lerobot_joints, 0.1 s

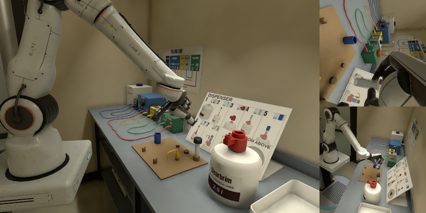R joints 0 10 124 -83 -54 14, 620 166 922, 70 15 -70, -20 98 2, 8, tips 24 45 154, 25 85 156, 9 64 89, -15 61 79, -31 59 72. Torso joints 444. Base. Camera 353 -560 1182, 17 96 -24, 99 -17 2
{"j1.pos": 0.3, "j2.pos": 9.8, "j3.pos": 124.3, "j4.pos": -83.0, "j5.pos": -53.8, "j6.pos": 13.6, "grip.pos": 6, "thumb_x.pos": 24.3, "thumb_y.pos": 44.9, "thumb_z.pos": 153.8, "index_x.pos": 25.2, "index_y.pos": 85.0, "index_z.pos": 156.2, "middle_x.pos": 8.8, "middle_y.pos": 64.3, "middle_z.pos": 88.8, "ring_x.pos": -14.7, "ring_y.pos": 61.2, "ring_z.pos": 79.5, "little_x.pos": -31.2, "little_y.pos": 59.2, "little_z.pos": 72.4, "t1.pos": 443.7, "forward.pos": 0.0, "left.pos": 0.0, "turn_left.pos": 0.0}

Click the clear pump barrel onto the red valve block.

{"j1.pos": 3.9, "j2.pos": 6.3, "j3.pos": 123.2, "j4.pos": -87.1, "j5.pos": -52.6, "j6.pos": 20.7, "grip.pos": 0, "thumb_x.pos": 25.7, "thumb_y.pos": 58.4, "thumb_z.pos": 148.6, "index_x.pos": 27.4, "index_y.pos": 71.2, "index_z.pos": 149.7, "middle_x.pos": 8.9, "middle_y.pos": 63.5, "middle_z.pos": 89.5, "ring_x.pos": -15.1, "ring_y.pos": 61.7, "ring_z.pos": 79.0, "little_x.pos": -30.2, "little_y.pos": 58.5, "little_z.pos": 72.5, "t1.pos": 443.6, "forward.pos": -0.1, "left.pos": 0.0, "turn_left.pos": 0.0}
